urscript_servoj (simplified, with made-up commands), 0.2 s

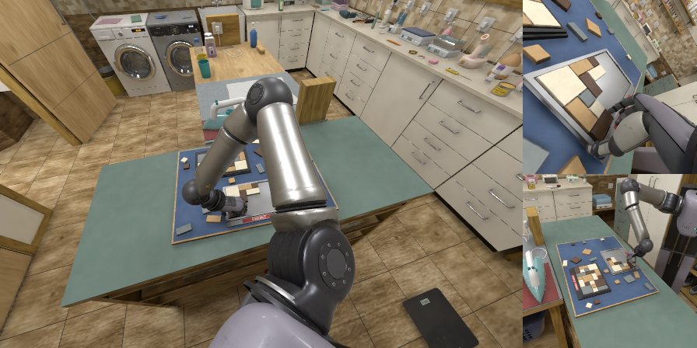R joints 124 44 22 121 101 74 10, 330 -257 37, 5 5 -100, -69 -72 -7, 39, tips 12 4 105, 12 75 106, 6 37 62, -8 34 55. Torso joints 828. Base. Head -57 52. Camera 92 -65 633, 34 -51 -79, -84 -55 0
servoj([2.1654, 0.7662, 0.3849, 2.1066, 1.7601, 1.2996, 0.1813])
rq_move(130)
set_thumb([0.012, 0.004, 0.105])
set_index([0.012, 0.075, 0.106])
set_middle([0.006, 0.037, 0.062])
set_ring([-0.008, 0.034, 0.055])
set_torso([0.828])
set_base([0.000, 0.000, 0.0000])
set_head([-0.9899, 0.9102])

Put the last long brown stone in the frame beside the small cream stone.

servoj([2.1541, 0.7526, 0.4012, 2.0931, 1.7732, 1.3007, 0.1804])
rq_move(131)
set_middle([0.006, 0.036, 0.062])
set_base([0.000, 0.000, 0.0005])
